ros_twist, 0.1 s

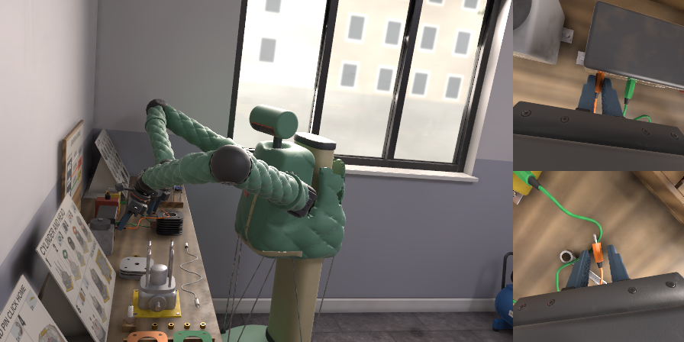R 530 -191 20, 21 -23 -95, -74 -67 0, 28. L 704 63 54, 45 -9 -89, -20 -98 0, 12. Camera 1011 1782 715, -43 -88 -23, -90 41 12

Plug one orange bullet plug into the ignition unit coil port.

right_twist: {linear: {x: 0.000, y: 0.003, z: 0.005}, angular: {x: 0.00, y: 0.00, z: 0.00}}
right_gripper: {position: 0.000}
left_twist: {linear: {x: -0.001, y: 0.005, z: 0.001}, angular: {x: 0.00, y: 0.00, z: 0.00}}
left_gripper: {position: 0.028}
